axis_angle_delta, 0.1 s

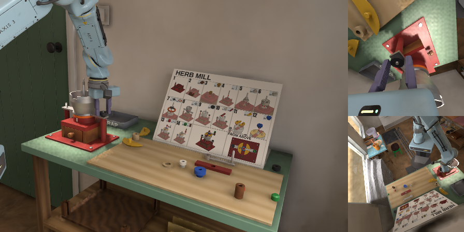R 447 358 122, 0 -1 -100, -88 -47 0, 34. Base. Camera 409 -626 429, 29 91 -30, 96 -28 7

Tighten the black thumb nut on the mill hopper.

position: 0.6 -0.6 0.0; rotation: 0.02 0.01 1.00 25.5
base: 0.0 0.0 0.0
